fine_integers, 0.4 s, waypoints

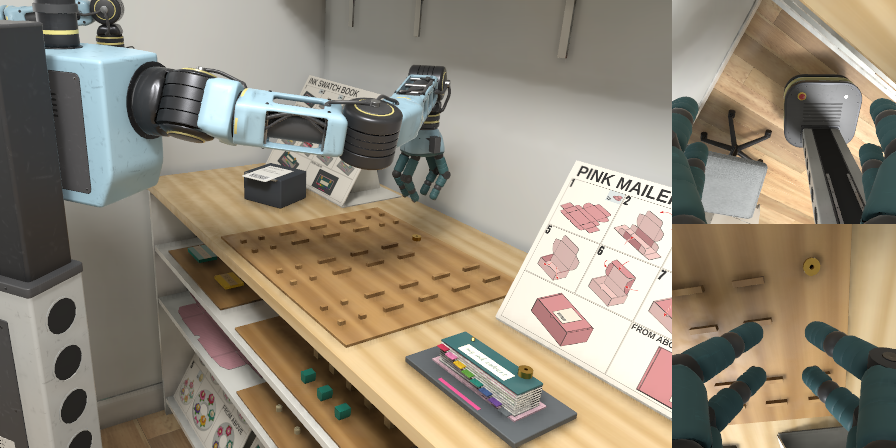R 471 -502 136, -3 -3 -100, 74 -67 0, 27, tips 19 -22 131, 19 22 131, -19 21 131, -19 -21 131. L 415 222 237, 0 0 -100, 0 -100 0, 112, tips 19 66 131, 19 -66 131, -19 -66 131, -19 66 131. Base. Camera -738 -813 538, 86 35 -36, 39 -92 4
47084,-50195,13568,28594,12659,-618,2738,1852,-2155,13086,1857,2203,13116,-1857,2148,13117,-1857,-2144,13113,41511,22215,23732,-31409,-11,22,11170,1857,6610,13104,1857,-6607,13104,-1857,-6607,13104,-1857,6614,13101,0,0,0

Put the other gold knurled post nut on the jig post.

51147,-50267,7242,28700,12520,-515,2713,1848,-2137,13082,1857,2279,13051,-1857,2109,13059,-1857,-2113,13053,41585,22233,23693,-31414,-9,44,11170,1857,6610,13104,1857,-6607,13105,-1857,-6607,13105,-1857,6614,13101,-37,-4,-2
